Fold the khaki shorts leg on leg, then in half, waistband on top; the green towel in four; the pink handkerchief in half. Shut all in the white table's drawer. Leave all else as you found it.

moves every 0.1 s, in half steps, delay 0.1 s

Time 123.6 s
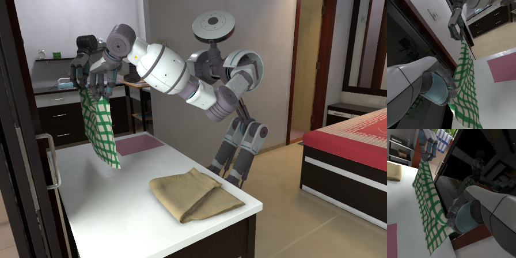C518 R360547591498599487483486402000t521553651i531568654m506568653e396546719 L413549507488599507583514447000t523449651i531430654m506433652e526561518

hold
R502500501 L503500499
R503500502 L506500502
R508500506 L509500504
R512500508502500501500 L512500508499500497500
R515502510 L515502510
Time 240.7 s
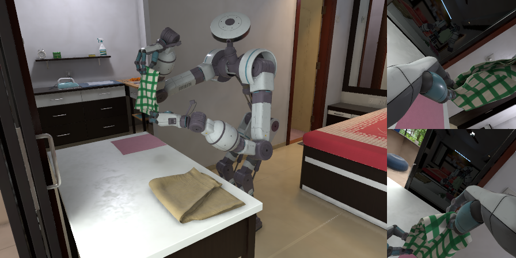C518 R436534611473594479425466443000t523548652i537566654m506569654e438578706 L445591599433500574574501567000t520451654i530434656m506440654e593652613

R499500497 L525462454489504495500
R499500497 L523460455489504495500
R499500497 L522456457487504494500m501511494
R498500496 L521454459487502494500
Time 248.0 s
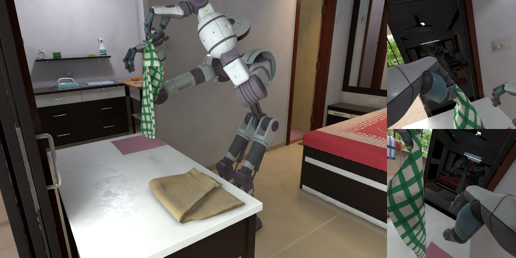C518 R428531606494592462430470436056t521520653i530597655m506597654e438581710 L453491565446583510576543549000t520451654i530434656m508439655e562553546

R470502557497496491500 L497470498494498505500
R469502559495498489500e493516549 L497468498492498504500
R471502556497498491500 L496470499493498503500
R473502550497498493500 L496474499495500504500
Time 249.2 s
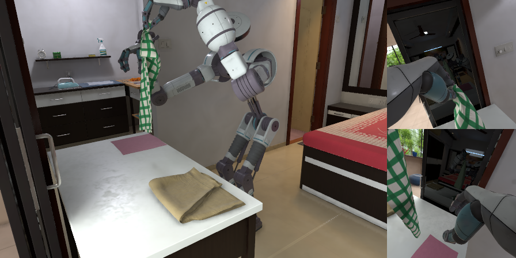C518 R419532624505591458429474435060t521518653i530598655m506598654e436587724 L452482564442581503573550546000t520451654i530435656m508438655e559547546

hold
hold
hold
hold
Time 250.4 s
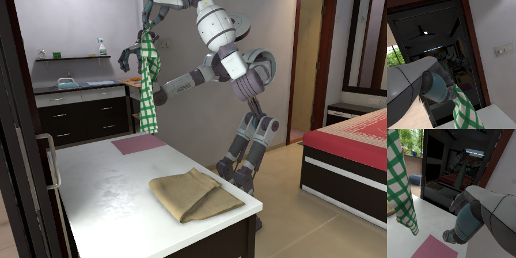C518 R419532624505591458429474435060t521518653i530598655m506598654e436587724 L452482564442581503573550546000t520451654i530435656m508438655e559547546

hold
hold
hold
hold
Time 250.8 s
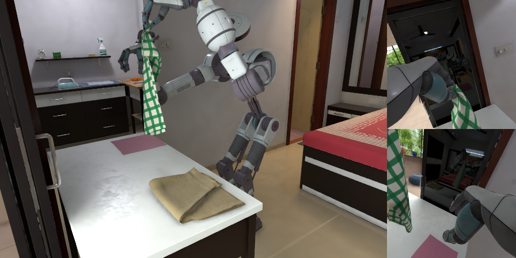C518 R419532624505591458429474435060t521518653i530598655m506598654e436587724 L452482564442581503573550546000t520451654i530435656m508438655e559547546

hold
hold
hold
hold
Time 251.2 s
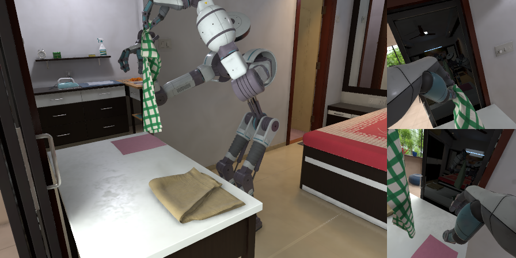C518 R419532624505591458429474435060t521518653i530598655m506598654e436587724 L452482564442581503573550546000t520451654i530435656m508438655e559547546

hold
hold
hold
hold
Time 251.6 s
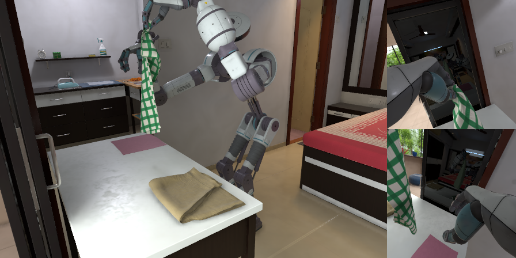C518 R419532624505591458429474435060t521518653i530598655m506598654e436587724 L452482564442581503573550546000t520451654i530435656m508438655e559547546

hold
hold
hold
hold
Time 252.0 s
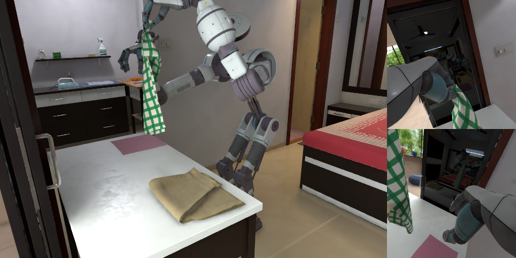C518 R419532624505591458429474435060t521518653i530598655m506598654e436587724 L452482564442581503573550546000t520451654i530435656m508438655e559547546

hold
hold
hold
hold
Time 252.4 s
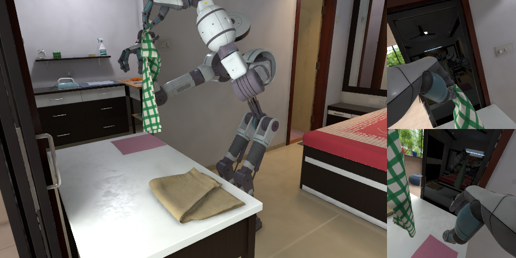C518 R419532624505591458429474435060t521518653i530598655m506598654e436587724 L452482564442581503573550546000t520451654i530435656m508438655e559547546

hold
hold
hold
hold
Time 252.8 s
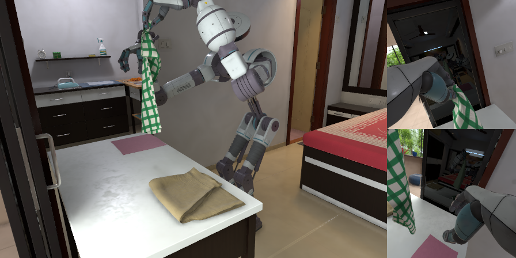C518 R419532624505591458429474435060t521518653i530598655m506598654e436587724 L452482564442581503573550546000t520451654i530435656m508438655e559547546

hold
hold
hold
hold
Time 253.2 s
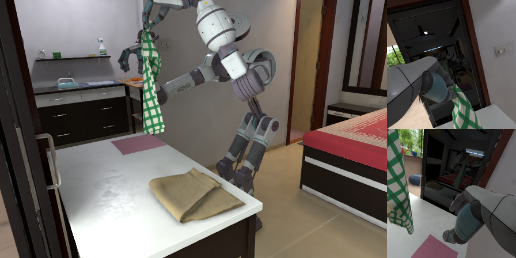C518 R419532624505591458429474435060t521518653i530598655m506598654e436587724 L452482564442581503573550546000t520451654i530435656m508438655e559547546

hold
hold
hold
hold
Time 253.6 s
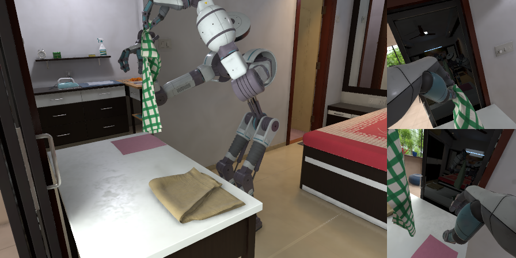C518 R419532624505591458429474435060t521518653i530598655m506598654e436587724 L452482564442581503573550546000t520451654i530435656m508438655e559547546

hold
hold
hold
hold
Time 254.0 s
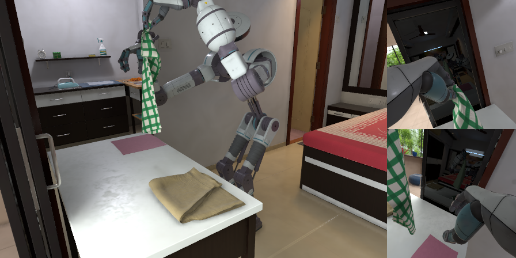C518 R419532624505591458429474435060t521518653i530598655m506598654e436587724 L452482564442581503573550546000t520451654i530435656m508438655e559547546

hold
hold
hold
hold
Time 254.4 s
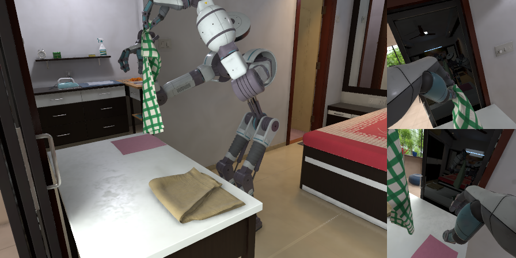C518 R419532624505591458429474435060t521518653i530598655m506598654e436587724 L452482564442581503573550546000t520451654i530435656m508438655e559547546

hold
hold
hold
hold
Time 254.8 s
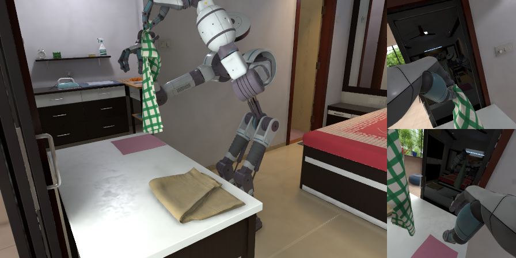C518 R419532624505591458429474435060t521518653i530598655m506598654e436587724 L452482564442581503573550546000t520451654i530435656m508438655e559547546

hold
hold
hold
hold
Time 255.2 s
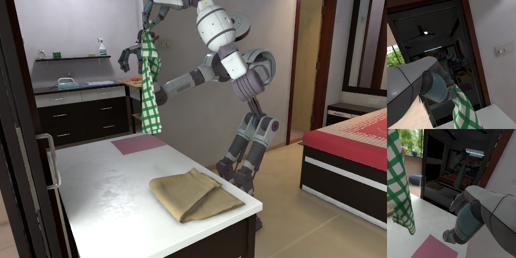C518 R419532624505591458429474435060t521518653i530598655m506598654e436587724 L452482564442581503573550546000t520451654i530435656m508438655e559547546

hold
hold
hold
hold
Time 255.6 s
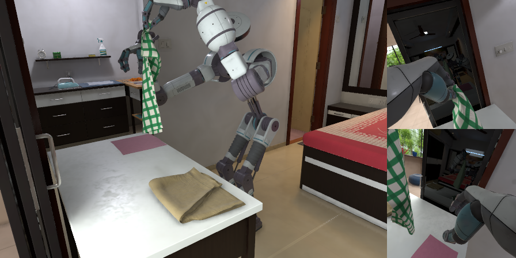C518 R419532624505591458429474435060t521518653i530598655m506598654e436587724 L452482564442581503573550546000t520451654i530435656m508438655e559547546

hold
hold
hold
hold
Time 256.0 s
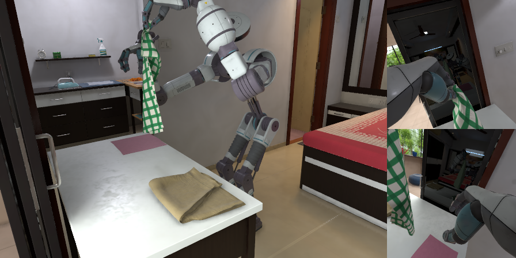C518 R419532624505591458429474435060t521518653i530598655m506598654e436587724 L452482564442581503573550546000t520451654i530435656m508438655e559547546

hold
hold
hold
hold
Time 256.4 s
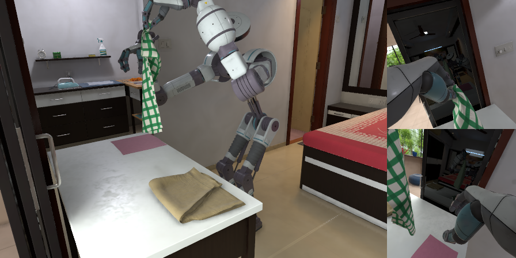C518 R419532624505591458429474435060t521518653i530598655m506598654e436587724 L452482564442581503573550546000t520451654i530435656m508438655e559547546

hold
hold
hold
hold
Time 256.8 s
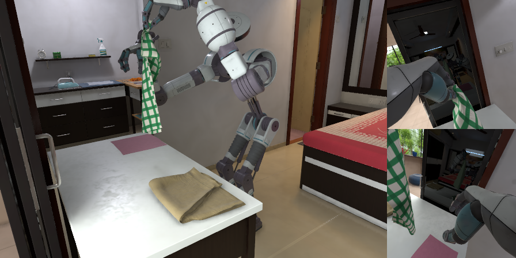C518 R419532624505591458429474435060t521518653i530598655m506598654e436587724 L452482564442581503573550546000t520451654i530435656m508438655e559547546

hold
hold
hold
hold
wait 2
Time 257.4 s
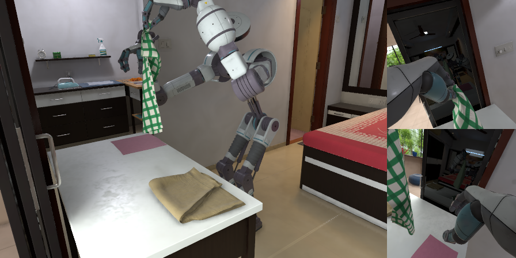C518 R419532624505591458429474435060t521518653i530598655m506598654e436587724 L452482564442581503573550546000t520451654i530435656m508438655e559547546

hold
hold
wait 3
R499502502
R499502502499500497500 L500500500498502499500
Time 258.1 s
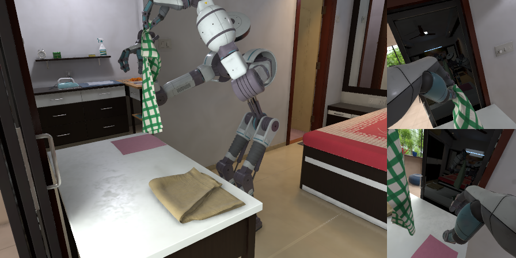C518 R419532624505591458429474435060t521518653i530598655m506598654e436587724 L452482564442581503573550546000t520451654i530435656m508438655e559547546

R499504502499498497500 L500500500498504496500
R499504502499498497500 L500498500498506496500
R497506501499498497500m500501500 L499498502497506498500
R497506501498498496500 L501498503495508497500
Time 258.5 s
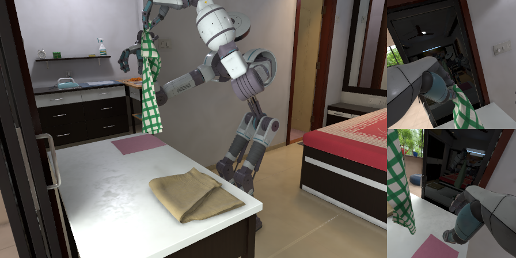C518 R419533624506591458429475434060t521518653i530598655m506598654e436588725 L452482564443582504575550544000t520451654i530434656m508438655e559546546

R497506501496498495500 L501498503493508495500
R498508503496498495500 L499498502495510494500
R496508502496496495500i500501500 L499498502495512494500
R496510502497496493500 L499498502493514493500
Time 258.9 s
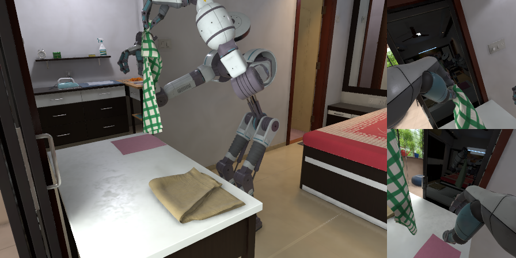C518 R418534625510590457429476434060t521517653i530598655m506599654e437590725 L452481564446584504579549537000t520451654i530434656m508438655e558545546

R496510502497496493500t500499500m500501500 L501498503491514492500
R496512502497496493500 L499498502491516492500
R496514502496494492500i500501500 L499496502490518490500
R494516501496494492500 L498496503490518490500
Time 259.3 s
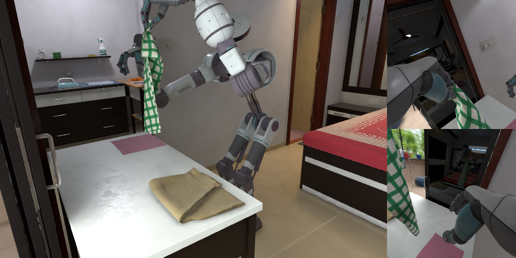C518 R417536625515588455430477432062t521517653i530599655m506599654e438592726 L452481565452587504585546527000t520451654i530434656m508438655e557542547

R493516503497494491500 L499496504488520489500
R493518503495494489500 L499496504488522489500
R494520501495494489500t500499500i500501500m500501500 L498496503486522488500
R494520498494494488500 L498498503486522488500
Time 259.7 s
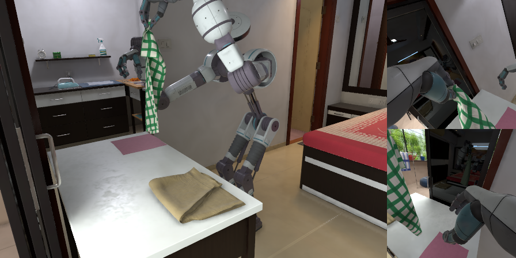C518 R417539625523586454432480430062t521517653i530600655m506600654e440596726 L452481565459591504591540511000t520451654i530434656m508438655e555538548

R493520500494494488500 L499496504485524490500
R492522502494494488500t500499500m500501500 L499496504482524495500
R493522500495492489500i500501500 L501496506478524497500
R493520500495492489500t500499500 L501498506478522500500
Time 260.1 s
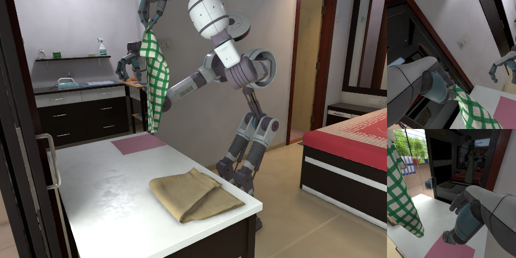C518 R416543625532582451434482427064t521516653i530600655m506600654e442600727 L452481566466594500594534492000t520451654i530435656m508438655e552534549

R493524500495494487500t500499500m500501500 L501498506478522500500
R493524500495494487500 L499498504478524500500
R494522498494492488500t500499500i500501500m500501500 L501498506478524500500
R494522498495492489500 L501498506478524500500
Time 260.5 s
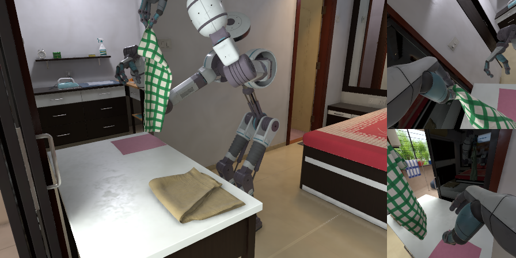C518 R415547625541577451436486425066t521515653i530601655m506601654e444604727 L452480567466593491591530471000t520451654i530435656m508438655e550532550

R495524497495494489500t500498500i500501500m500501500 L501498506478524500500
R494524498494494488500 L502496504478522500500
R494524498494492488500i500501500m500501500 L502498504478522500500
R494524498495492487500 L502498504478524500500
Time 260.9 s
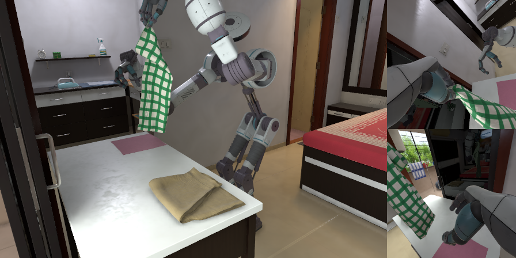C518 R414552624549571450439487422068t521514653i530602655m506602654e447608726 L452480567464592482585524453000t519451654i530435656m508438655e549530551

R492524497496494488500 L502500504480524501500
R492524497495494489500 L505500503484526506500
R492524497495494489500 L505498503487528508500
R496524495495492487500 L506498502489528509500
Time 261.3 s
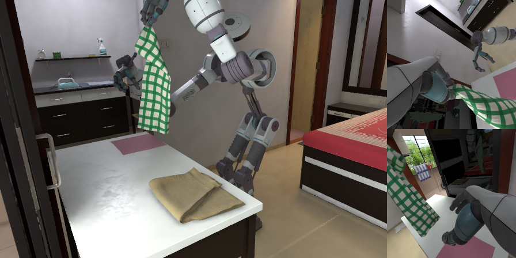C518 R413556624557565450442490419069t521513653i530602655m506603654e449611725 L452479568459588476575517436000t519451654i530435656m508438655e548529551

R495526494496492488500 L505500503489528509500e508510496
R495526494496494488500 L505500503489528509500
R495526494496494488500 L506498502489528509500
R495526494496494488500 L505498503489528509500
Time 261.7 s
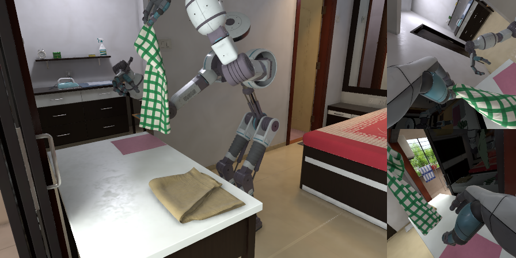C518 R412561623565558452445492417069t521513653i530602655m506603654e451613724 L453479569449583478560516421000t519451654i530435656m508438655e549531551

R494526491496492488500 L505500503488528511500
R495526489496492488500 L505500503488528511500
R495528489496494488500 L506500502489528509500
R495528489496494488500 L504500501492528509500
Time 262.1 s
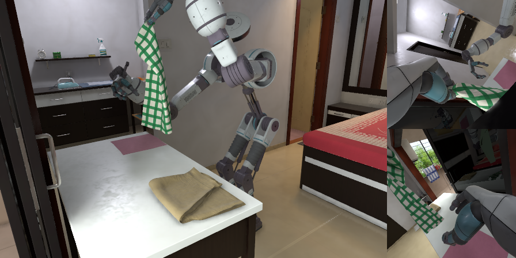C518 R411566621573551454449495414069t521513653i530602655m506603654e453615722 L453478570439577482542512410000t519451654i530435655m508438655e548533551

R496526488496494488500e503504499 L505500503492528509500
R496526488496492488500e498500506 L503498502493528510500
R495526489496494488500e499500509 L503498502493528510500
R497524491498494489500e502502501 L504498501494526508500
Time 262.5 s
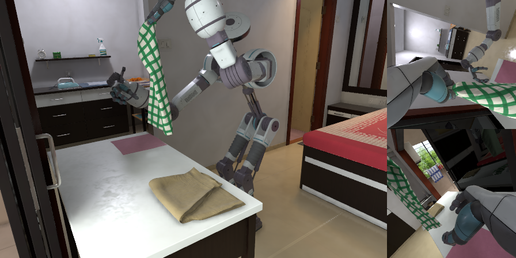C518 R411571619579543456453497412069t521513653i530602655m506603654e454616721 L454478570431572490523508403000t519451654i530435655m508438655e546534552

R498522489497496491500e505502493 L504498501495524507500
R498522489497494491500 L503500499495522507500
R498520489497496491500 L503500502495522507500i498526488e503496499
R497520491498496492500e501502496 L502500501495520507500e511492495
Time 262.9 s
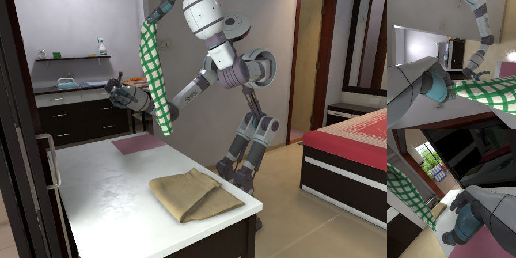C518 R411576617584536459456498410069t521513653i530602655m506603654e455616721 L455478571427568500505506400000t519451654i530436655m508438655e544535553

R500518490497496493500e497498505 L503498499498518506500
R498514492497496493500e493494510 L504496501498516506500e503494499
R500516493499496494500e494496508 L502498501497514505500
R499514494499498494500e498498503 L502500501497514505500e503494499
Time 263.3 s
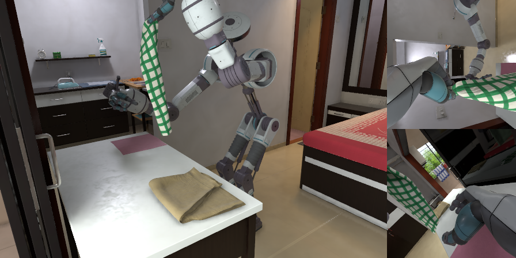C518 R411579615587531461459499409069t521513653i530602655m506603654e455616721 L455477572424565509492504400000t519452654i531436655m508438655e545534553

R499512494499498494500e499500497 L502500501498512503500e504492498
R498510496 L503500499498510503500e511492495
R499508494499498497500 L501500498499508502500e511490495
R501504496499498497500 L500498500499508502500e506492499
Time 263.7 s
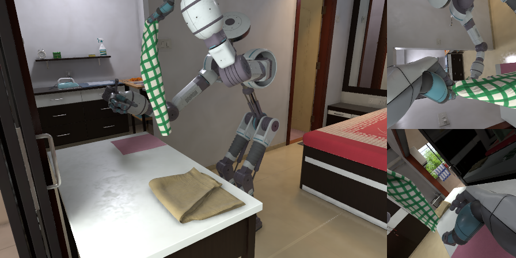C518 R410582614588527462461500408069t521513653i530602655m506603654e454616721 L455477572423563514483501401000t519452654i531437655m508438655e546532552

R499504497499498497500 L500498500499506502500
L499500502
R498504499
hold
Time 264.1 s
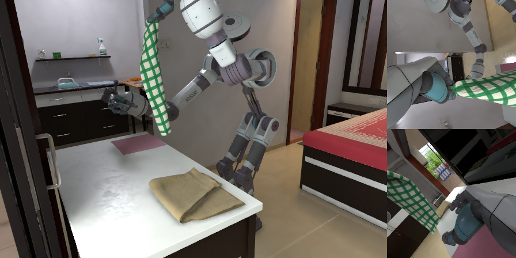C518 R410582614589526463462501408069t521513653i530602655m506603654e455615720 L455477572423562517479500402000t519452654i531437655m508438655e547531552

hold
L503498499500502500500
hold
L500500500
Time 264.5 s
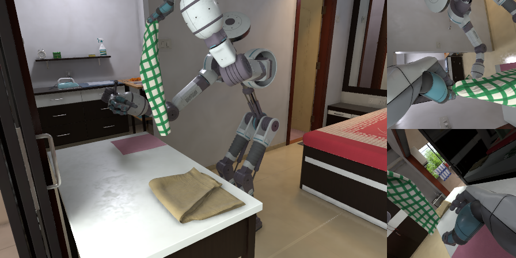C518 R410583613589526463462501408069t521513653i530602655m506603654e455615720 L455477572423562517479500402000t519452654i531437655m508438655e547531552

hold
hold
hold
hold
hold
